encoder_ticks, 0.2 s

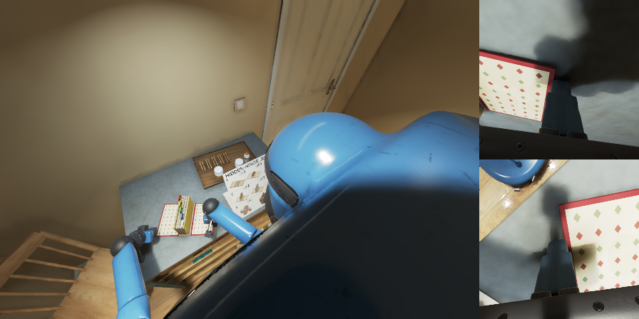R joints -4 -12 101 1 -87 52, 363 -191 14, 3 2 -100, 74 67 4, 0. L joints -12 16 65 22 -58 -43, 580 40 21, 31 -39 -87, 74 67 -4, 0. Torso joints 830. Base. Head -50 50. Camera 80 -59 901, 41 -49 -77, -77 -64 0
2003,1910,3194,2062,1061,2637,0,1917,2225,2785,2300,1383,1553,0,830,0,0,2048,1479,2621

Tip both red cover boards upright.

2001,1910,3215,2068,1048,2638,0,1915,2219,2809,2303,1361,1563,0,830,0,0,2048,1479,2621
